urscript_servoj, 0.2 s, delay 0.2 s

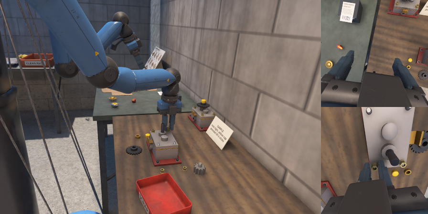R joints -33 25 61 0 -86 117, 498 56 90, 0 0 -100, -100 -10 0, 21. L joints 23 -5 139 1 -107 -22, 412 350 318, 43 16 -89, 4 -99 -16, 94. Torso joints 823. Base. Camera 257 -781 517, 22 91 -36, 97 -22 4
servoj([-0.5754, 0.4303, 1.0698, 0.0004, -1.5033, 2.0470]) # right
rq_move(198) # right
servoj([0.3961, -0.0940, 2.4339, 0.0184, -1.8680, -0.3842]) # left
rq_move(0) # left
set_torso([0.823])
set_base([0.000, 0.000, 0.0000])

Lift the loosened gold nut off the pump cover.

servoj([-0.5767, 0.4284, 1.0740, -0.0027, -1.5027, 2.6665]) # right
rq_move(255) # right
set_base([0.000, 0.000, -0.0002])
